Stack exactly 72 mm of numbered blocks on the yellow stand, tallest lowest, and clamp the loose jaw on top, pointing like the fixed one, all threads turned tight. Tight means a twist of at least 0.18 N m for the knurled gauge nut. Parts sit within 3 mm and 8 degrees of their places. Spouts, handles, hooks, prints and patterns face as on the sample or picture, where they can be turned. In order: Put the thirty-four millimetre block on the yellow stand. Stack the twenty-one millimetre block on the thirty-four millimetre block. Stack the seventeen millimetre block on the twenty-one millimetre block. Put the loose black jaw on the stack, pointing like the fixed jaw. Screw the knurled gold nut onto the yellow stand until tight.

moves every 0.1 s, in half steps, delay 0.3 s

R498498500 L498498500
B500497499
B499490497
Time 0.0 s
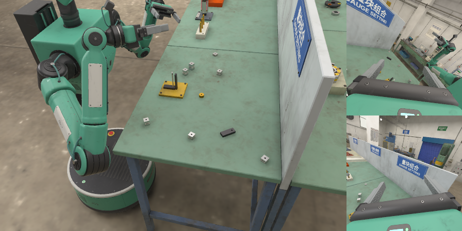C544 R481601462590506543542461418110e420673387 L485648576536507407416459464110e431727650

B499480495
B498470493
B498460490
B497451487
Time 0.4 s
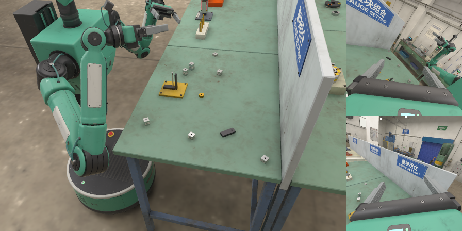C544 R480600459591507542541461418110e418673383 L484648572535507407416459465110e431727646

B497444486
B496439484
B495433483
B495431482
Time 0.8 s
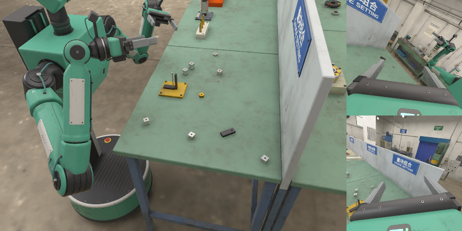C544 R471601436592506539538461416110e406673363 L479648549532507406415459468110e429727625

L496498499 B495428482
B495429481
B495429482
B496434483
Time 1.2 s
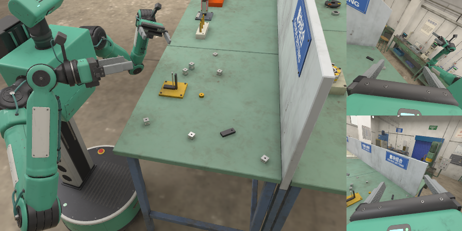C544 R456601404594506534534461414110e388673335 L470647517527507404413459472110e423727595

B496438484
B496444485
B497450487
R497498503 B498459489
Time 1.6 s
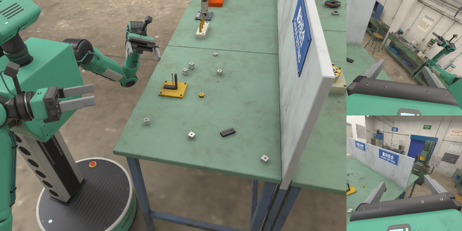C544 R441601376595506530530461413110e373673313 L460647488523507403412459476110e418727573

B498469492
B498479494
B499489497
hold
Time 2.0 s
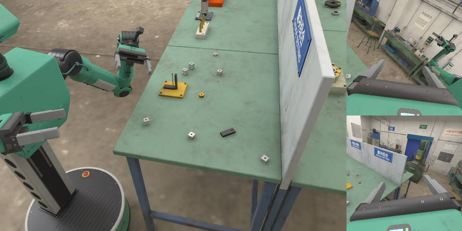C544 R429601355596506527527461412110e357673293 L452647466519507402411459479110e413727551

hold
hold
hold
hold
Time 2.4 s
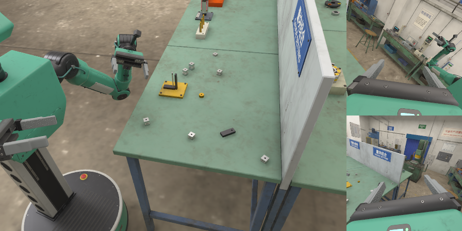C544 R427601352596506526526461412110e353673288 L451648463519507402411459480110e411727545

hold
hold
hold
E510497
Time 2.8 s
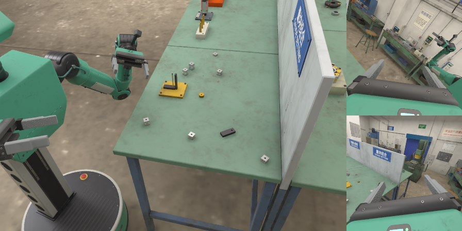C544 R427601352596506526526461412110e353673288 L450648463519507402411459480110e411727545

E534490
E568479
E600470
E621464
E624463
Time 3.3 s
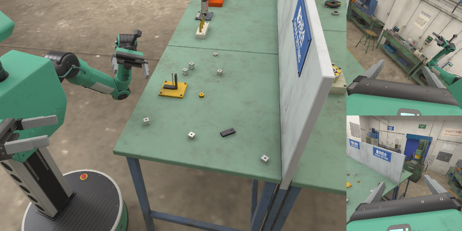C544 R427601352596506526526461412110e353673288 L450648463519507402411459480110e411727545

E607468
E575477
hold
hold
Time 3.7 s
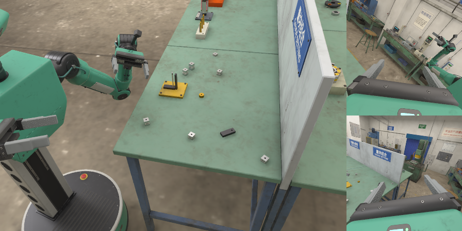C544 R427601352596506526526461412110e353673288 L450648463519507402411459480110e411727545

hold
hold
hold
hold
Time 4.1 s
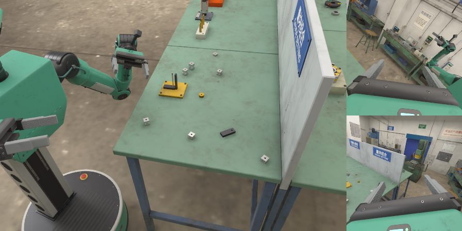C544 R427601352596506526526461412110e353673288 L450648463519507402411459480110e411727545

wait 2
L501496498
L504492495497500501500e505490508
L510488491496498505500e509484516
L516484487495498507500e511478521
L520480482495498509500e518472526
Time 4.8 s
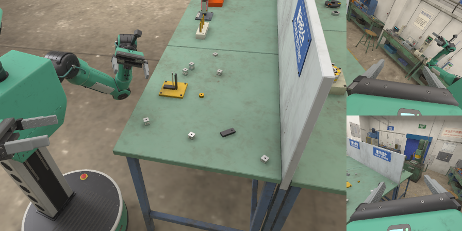C544 R427601352596506526526461412110e353673288 L451647462519507402411459480110e412726545

L526480478492496510500e518464531
L531478475491496512500e518458537
L534478472489496511500e519450540
L539478470489494513500e520444542
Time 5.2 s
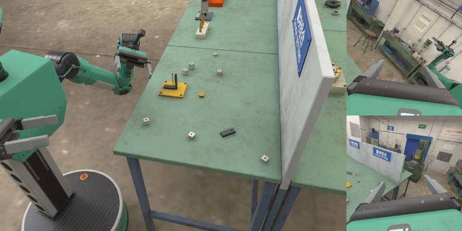C544 R427601352596506526526461412110e353673288 L456644458520504402414452480110e415720551

L544482470488492515500e521438545
L550484470487490517500e521426547
L554492471487490517500e518420548
L557496475488488515500e516412547
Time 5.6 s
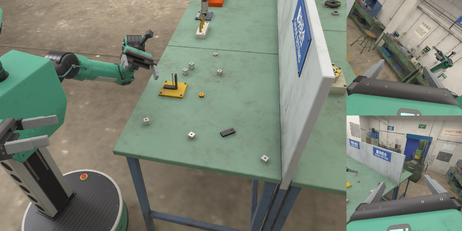C544 R427601352596506526526461412110e353673288 L464640452524498403420443481110e419709560

L559502480488488515500e514406546
L561506487486486514500e511398545
L563512498487486512500e506394541
L563516509488486510500e500390539
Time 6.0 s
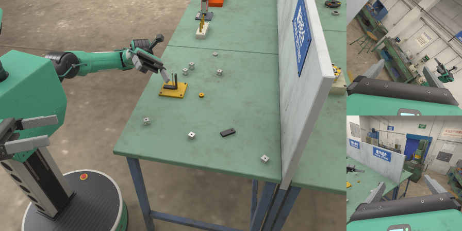C544 R427601352596506526526461412110e353673288 L475639447531494405428434481110e422696567

L562518522486484508500e497382535
L557520535488484504500e490380531
L553520551489486502500e487382523
L549516566487488499500e482386514
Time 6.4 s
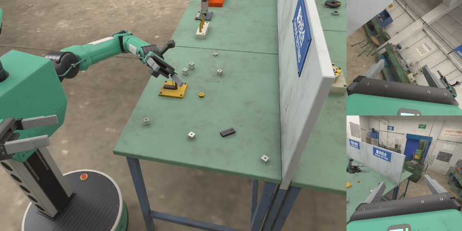C544 R427601352596506526526461412110e353673288 L490643448542487410436425481110e423668577

L544514581491490496500e476392508
L547526600502488490500e471390504
L558552627522484483500e469396497
L563574653540482479500e469398490
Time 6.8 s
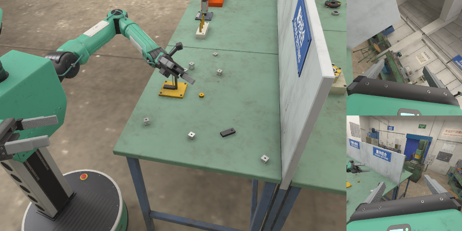C544 R427601352596506526526461412110e353673288 L501647461550480415438424481110e418642581

L554576671552484477500e470402484
L535566681557488479500e470404478
L513550683560492484500e470410473
L495534680557496490500e474416468
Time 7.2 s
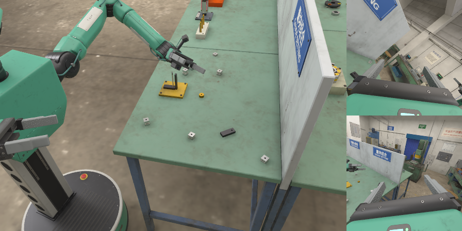C544 R427601352596506526526461412110e353673288 L512658487556490418432437461110e413625580

L478520678555500496500e475420465
L468508672556500500500e478426464
L460494660552500503500e478432462
L454486647549500506500e482442463
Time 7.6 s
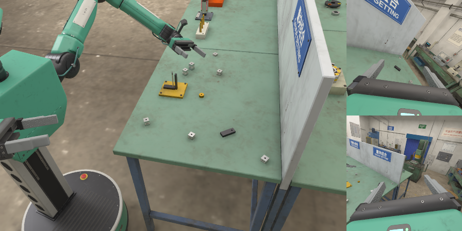C544 R427601352596506526526461412110e353673288 L514668525559517421429466439110e406605575

L450480629544500508500e486450465
L450474614539500509500e490456466
L454472596532500510500e492464471
L460474577527500508500e494472476
